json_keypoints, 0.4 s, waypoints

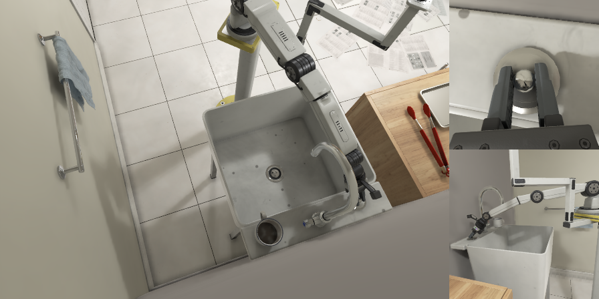R 508 664 883, 35 60 -72, 86 -51 0, 19. Camera 918 296 1943, -32 -13 -94, -45 89 3
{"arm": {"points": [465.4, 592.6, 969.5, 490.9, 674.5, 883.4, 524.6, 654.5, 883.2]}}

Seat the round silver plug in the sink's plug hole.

{"arm": {"points": [464.2, 589.5, 981.0, 497.6, 666.9, 894.9, 515.6, 656.2, 894.8]}}
